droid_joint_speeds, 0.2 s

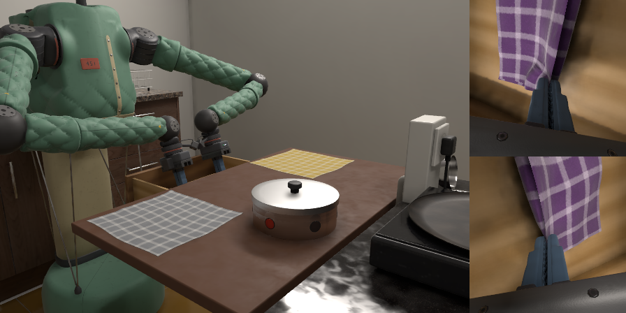R joints 67 31 -99 122 42 -85 6, 586 3 702, 34 0 -94, 94 0 34, 2. L joints 58 54 -89 129 39 -79 -10, 586 190 701, 34 0 -94, -94 0 -34, 2. Torso joints 619. Base. Camera 1535 -809 1146, -64 72 -26, 75 66 -2

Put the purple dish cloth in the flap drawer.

[-0.03, -0.01, -0.02, 0.01, -0.04, -0.01, 0.03, 0.97, -0.03, -0.01, -0.01, 0.00, 0.02, 0.00, 0.01, 0.97, 0.000, 0.000, 0.000, 0.00]
